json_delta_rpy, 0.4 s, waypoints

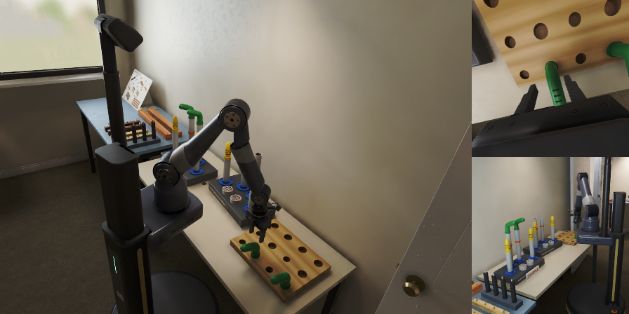R 241 -336 156, 5 -1 -100, -24 -97 0, 56. Base. Camera -616 -822 1085, 70 52 -49, 63 -77 8

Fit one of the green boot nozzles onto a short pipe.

{"arm": {"position": {"x": 4.0, "y": -5.0, "z": -75.1}, "rotation": {"roll": 0.1, "pitch": 0.5, "yaw": 0.0}}, "base": {"forward": 0.1, "left": 0.1, "turn_left": 0.0}}
